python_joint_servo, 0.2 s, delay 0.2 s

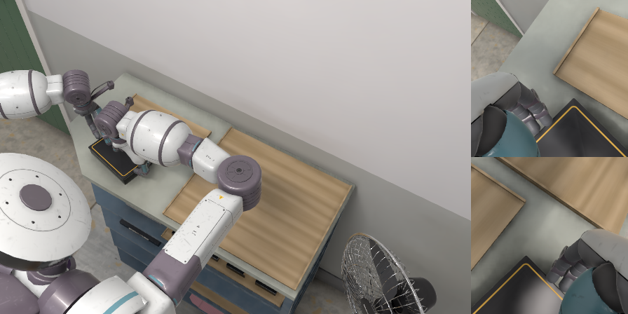R joints 118 1 -95 100 -93 91 2, 549 276 943, -3 52 -85, 14 -84 -52, 78, tips 21 10 153, 30 109 155, 6 108 155. L joints 101 82 -77 121 80 -88 110, 562 409 944, -14 -50 -86, -29 -81 51, 78, tips 21 -10 154, 30 -109 155, 6 -108 155. Torso joints 430. Base. Camera 6 -549 2267, 47 33 -81, 61 -79 3
right.servo_j([2.057, 0.017, -1.653, 1.746, -1.630, 1.591, 0.028])
right.gripper.move(0.078)
right.move_thumb(0.021, 0.010, 0.153)
right.move_index(0.030, 0.109, 0.155)
right.move_middle(0.006, 0.108, 0.155)
left.servo_j([1.771, 1.435, -1.351, 2.114, 1.394, -1.538, 1.925])
left.gripper.move(0.078)
left.move_thumb(0.021, -0.010, 0.154)
left.move_index(0.030, -0.109, 0.155)
left.move_middle(0.006, -0.108, 0.155)
torso.move(0.430)
base.move(0.000, 0.000, 0.000)

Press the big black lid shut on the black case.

right.servo_j([2.062, 0.019, -1.646, 1.755, -1.628, 1.580, 0.029])
right.gripper.move(0.063)
right.move_thumb(0.021, 0.009, 0.153)
right.move_index(0.031, 0.099, 0.155)
right.move_middle(0.006, 0.103, 0.154)
left.servo_j([1.774, 1.441, -1.343, 2.121, 1.416, -1.535, 1.917])
left.gripper.move(0.062)
left.move_thumb(0.021, -0.010, 0.153)
left.move_index(0.031, -0.098, 0.155)
left.move_middle(0.006, -0.102, 0.154)
